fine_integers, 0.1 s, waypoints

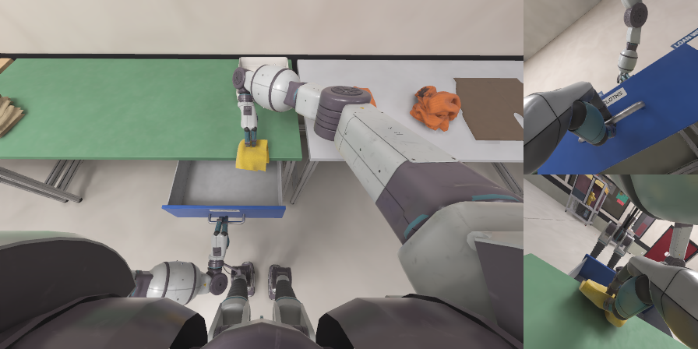R 618 46 854, -24 0 -97, -97 0 24, 0, tips 26 51 152, 30 73 155, 6 68 154. L 300 171 676, 93 -1 -37, -37 0 -93, 0, tips 21 -50 152, 26 -63 154, 7 -56 151. Base. Head 0 63. Camera 111 0 1514, 45 0 -89, 0 -100 0
61816,4616,85434,20876,-20963,-2612,0,2596,5090,15186,3036,7271,15537,646,6774,15366,29975,17081,67567,-14848,14920,-10115,0,2070,-5034,15201,2631,-6327,15383,712,-5644,15104,0,0,0,8,10986

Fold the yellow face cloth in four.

62389,4626,85182,20844,-20901,-2627,0,2569,7886,13873,2878,4871,14472,662,6002,14913,29915,17035,67737,-14899,14989,-10071,0,2505,-7977,13792,2850,-4497,14584,636,-5290,14813,7,0,-1,5,10986
